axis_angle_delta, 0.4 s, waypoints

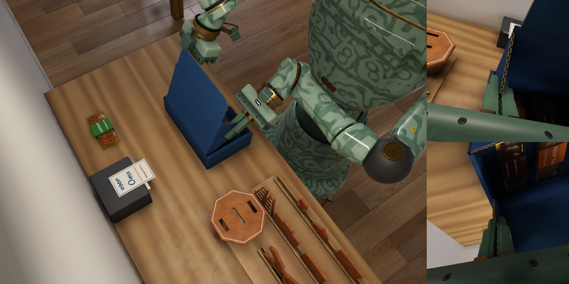R 551 -198 1013, 43 -3 -90, 11 99 2, 2. L 561 1 980, 87 -3 -49, -3 -100 1, 2. Base. Camera 871 313 1793, -29 -34 -89, -81 59 3

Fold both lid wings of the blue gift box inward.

right position: -2.4 0.5 -2.3; rotation: -0.07 -0.99 0.09 15.3; gripper: 0.0
left position: -1.4 -0.2 -2.4; rotation: -0.03 -1.00 -0.04 15.0; gripper: 0.0
base: 0.0 0.0 0.0
